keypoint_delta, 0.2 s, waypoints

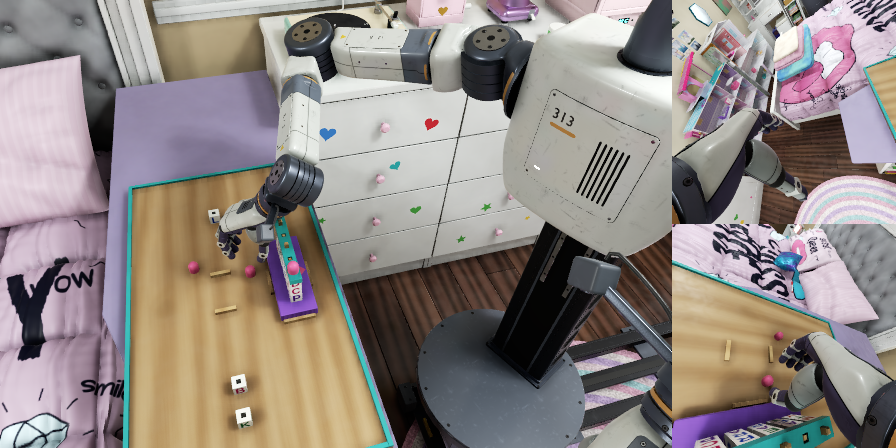R -166 727 623, 0 100 0, -97 0 24, 42, tips 15 18 124, 21 75 126, 4 75 125, -13 76 121, -28 78 109. L 177 453 105, 0 100 0, 77 0 64, 96, tips 15 12 123, 21 -106 124, 4 -106 125, -13 -107 122, -28 -104 102. Base. Camera 1546, 1 72 70, 100 -1 0

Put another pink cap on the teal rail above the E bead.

R500514500504500497496500502t500500501l500500500 L500500500 B500500500
